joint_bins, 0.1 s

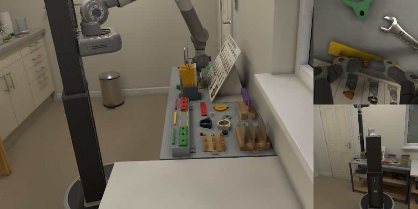R joints -9 67 7 87 -18 31 -80, 622 147 786, 0 2 -100, -6 100 2, 12, tips 0 -19 158, 30 125 157, 0 17 160, -30 124 157. Torso joints 896. Base. Camera 51 -1629 1457, 15 91 -39, 98 -20 -10

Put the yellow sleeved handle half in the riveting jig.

128 129 128 127 128 128 128 21 128 128 128 128 128 128 128 128 128 128 128 128 128 128 128 128
